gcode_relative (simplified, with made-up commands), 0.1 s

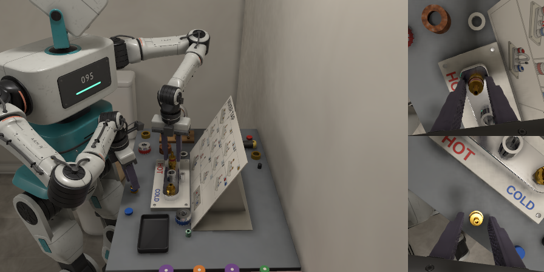R 247 39 44, 9 17 -98, 87 -50 0, 43. L 307 201 72, -2 5 -100, 94 33 0, 36. Base. Camera 894 -699 840, -38 75 -53, 88 47 3

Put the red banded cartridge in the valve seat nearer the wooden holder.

T1 G91 G1 X0.4 Y0.8 Z-5.3
